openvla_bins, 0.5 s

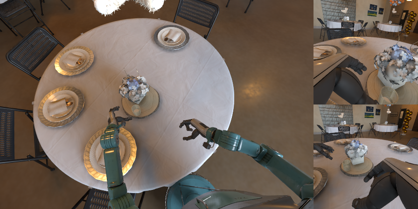R 134 139 736, -60 47 65, -22 -88 43, 30, tips 15 16 125, 15 78 126, 6 43 74. L -193 52 851, 48 -21 85, 77 56 -30, 90, tips 15 6 124, 21 -99 126, 4 -99 125. Camera 951, -2 -43 -90

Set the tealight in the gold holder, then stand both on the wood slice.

done
